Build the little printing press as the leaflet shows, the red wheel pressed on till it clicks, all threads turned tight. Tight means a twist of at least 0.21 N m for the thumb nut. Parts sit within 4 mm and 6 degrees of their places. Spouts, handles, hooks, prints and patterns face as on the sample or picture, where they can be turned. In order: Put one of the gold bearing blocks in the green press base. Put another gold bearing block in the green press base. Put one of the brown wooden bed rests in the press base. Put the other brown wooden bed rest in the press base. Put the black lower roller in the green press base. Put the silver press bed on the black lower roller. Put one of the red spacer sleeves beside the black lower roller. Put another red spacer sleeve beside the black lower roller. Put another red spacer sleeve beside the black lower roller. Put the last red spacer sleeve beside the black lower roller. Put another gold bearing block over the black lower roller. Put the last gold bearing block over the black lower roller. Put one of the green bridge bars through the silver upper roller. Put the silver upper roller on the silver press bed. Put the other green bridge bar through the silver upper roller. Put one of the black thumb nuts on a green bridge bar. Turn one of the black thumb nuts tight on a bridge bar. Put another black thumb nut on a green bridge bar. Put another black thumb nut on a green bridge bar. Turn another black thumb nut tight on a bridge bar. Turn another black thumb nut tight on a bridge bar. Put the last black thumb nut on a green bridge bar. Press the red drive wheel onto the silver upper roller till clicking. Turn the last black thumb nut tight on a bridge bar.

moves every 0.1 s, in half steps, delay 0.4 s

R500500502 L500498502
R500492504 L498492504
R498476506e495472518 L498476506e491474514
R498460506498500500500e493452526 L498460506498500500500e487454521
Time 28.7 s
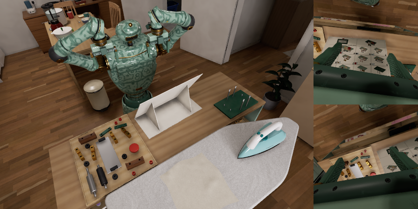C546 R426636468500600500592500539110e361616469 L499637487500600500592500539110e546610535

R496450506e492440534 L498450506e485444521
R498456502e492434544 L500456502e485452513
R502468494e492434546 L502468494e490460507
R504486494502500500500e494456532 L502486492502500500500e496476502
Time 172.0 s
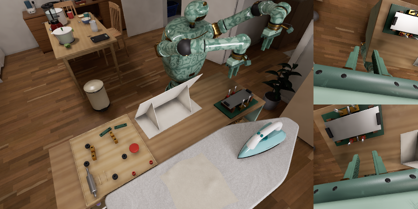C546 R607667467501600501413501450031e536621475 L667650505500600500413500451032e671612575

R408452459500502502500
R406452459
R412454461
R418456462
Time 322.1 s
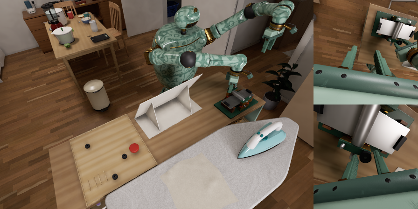C546 R612697468500600501474501404037e540632463 L659642488500600500413500450042e652609558

R500498502500394500500
R500498502500394500500
R498498500502392500500
R498500500502392500500
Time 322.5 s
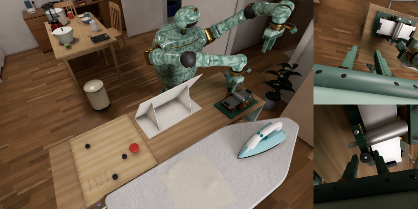C546 R612697468500600501550501413037e540632463 L659642488500600500413500450042e652609558

R500500500500394500500
R500498502500394498500
R500498502500392500500
R498498500500396500500
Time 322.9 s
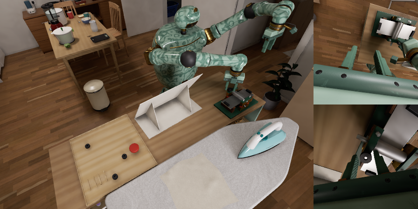C546 R612697468499600501599501484037e540632463 L659642488500600500413500450042e652609558

R498500500500422500500
R498500500500452500463
R500502502500488500500
R498500502500520500500
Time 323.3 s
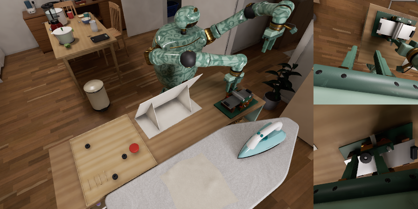C546 R612697468500600501581500559037e540632463 L659642488500600500413500450042e652609558

R498500502500558500500
R498500502500590500500
R498500502500606500500
R498500502500610500500
